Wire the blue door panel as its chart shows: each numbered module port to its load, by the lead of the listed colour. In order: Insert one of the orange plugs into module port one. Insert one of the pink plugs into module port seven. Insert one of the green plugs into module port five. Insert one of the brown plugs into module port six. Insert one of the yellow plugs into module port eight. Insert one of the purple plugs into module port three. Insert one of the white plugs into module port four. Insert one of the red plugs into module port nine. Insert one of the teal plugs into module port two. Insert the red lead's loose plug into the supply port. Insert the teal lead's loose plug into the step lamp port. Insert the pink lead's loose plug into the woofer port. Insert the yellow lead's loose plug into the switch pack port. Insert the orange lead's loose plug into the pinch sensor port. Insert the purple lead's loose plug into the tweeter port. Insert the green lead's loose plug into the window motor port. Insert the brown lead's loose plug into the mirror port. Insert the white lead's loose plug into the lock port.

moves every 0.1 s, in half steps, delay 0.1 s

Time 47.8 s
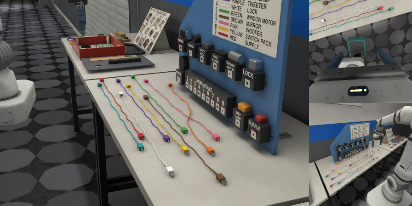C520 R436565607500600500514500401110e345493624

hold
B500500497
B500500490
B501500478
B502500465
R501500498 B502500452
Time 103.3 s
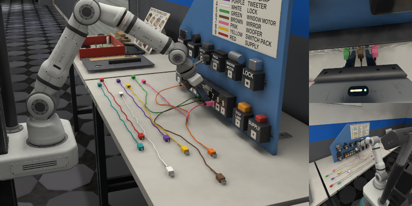C520 R552643627549586515529500404030e441550614

R476452486500518500500
R468438473500526500500
R467442461500532500500
R468452448500536500500
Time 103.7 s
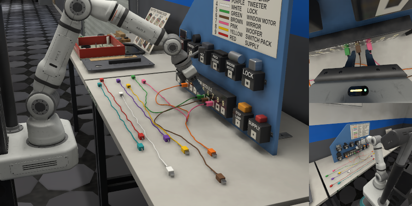C520 R546633623551586507514500401030e433546614

R473472437501538502500
R476488426501538502500
R478502417500536500500
R479510412500536500500
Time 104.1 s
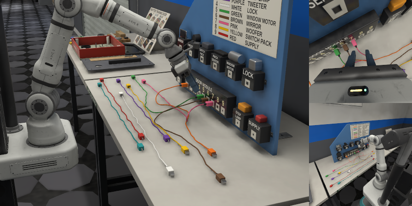C520 R540628606551586492483500401030e424542611

R479512412498536501500
R481512412498536501500
R479512412500536500500
R479514410500538500500
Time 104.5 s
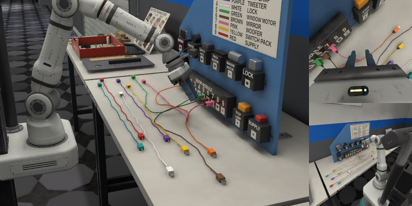C520 R536630587547586479458500409030e424542608

R479514412498538501500
R479514412498536501500
R479512412500536500500
R479512412500536500500
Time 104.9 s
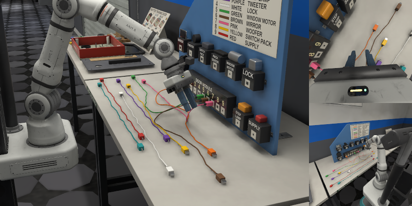C520 R532633570540586468437500422030e425543605

R480512414500536500500
R478512415500538500500
R479520421498536501500
R482530432498534501500
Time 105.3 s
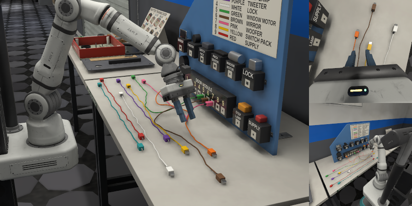C520 R528636552530586459418501442030e429545601

R484542448500532500500
R488552464500530500500
R493556481500524500500
R496548493498518501500
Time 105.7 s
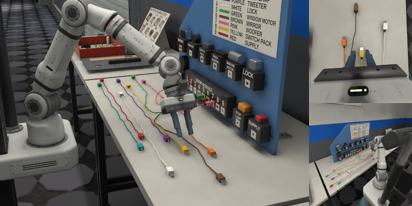C520 R525646542519586453407500462030e436549596

R498530499498510501500
R500512500500504500500
hold
hold
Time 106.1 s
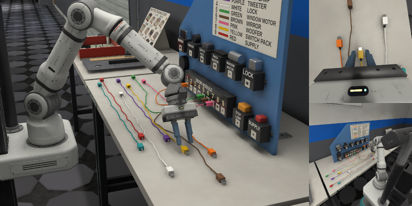C520 R525651541516586451405500469030e440551595

hold
R501512502
R501526502
R501530502
R501524502
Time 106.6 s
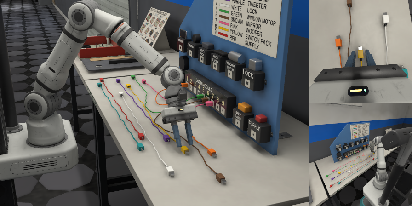C520 R525654541516586451405500469030e442552595

R499514502
hold
hold
hold
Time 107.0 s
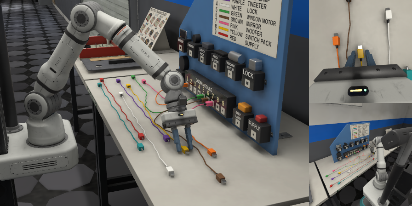C520 R525657542516586451405500469030e443553594

R499500498500500500470
hold
R500500500
hold
hold
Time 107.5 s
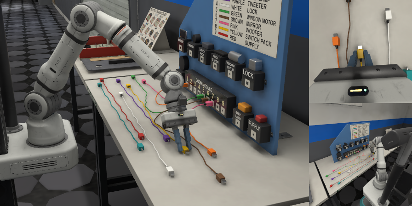C520 R525657542516586451405500469018e443553594

hold
R500490500500496500500
R500472500500490500500
R503450503500480500500
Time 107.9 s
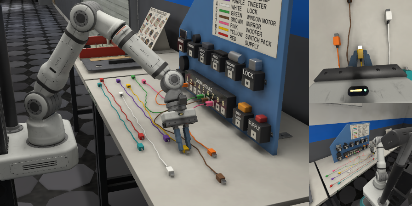C520 R525655542518586452406500465017e441552595

R506432509500472500500
R509430518500468500500
R510436529500464500500
R514448540500462500500
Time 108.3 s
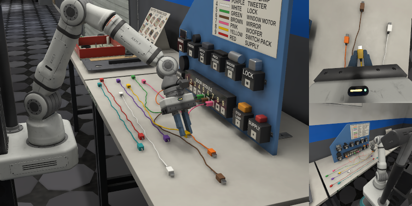C520 R526643544527586456415500448017e434548596

R518460551500462500500
R520472561500464500500
R520480567500464500500
R523486571500462500500
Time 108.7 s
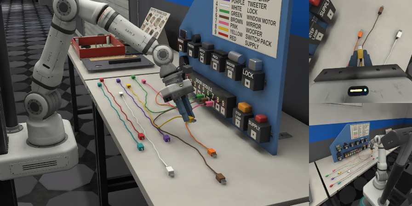C520 R530634558539586466435500424017e427544601

R523488571500462500500
R521486571502464499500
R519486572502464499500
R521488573500462500500
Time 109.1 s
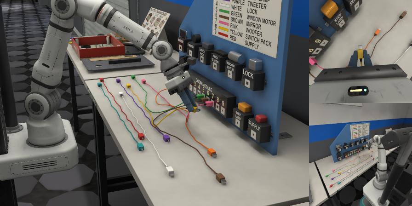C520 R534632571546586477455500411017e425543603

R521488571500462500500
R521486571500462500500
R518488570500464500500
R521498565502464499500
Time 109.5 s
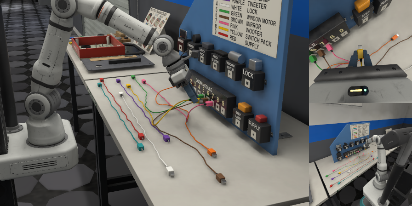C520 R539629589551586492485499401017e424543606

R523508556502464499500
R525520547500466500500
R525532539500468500500
R528542530500470500500
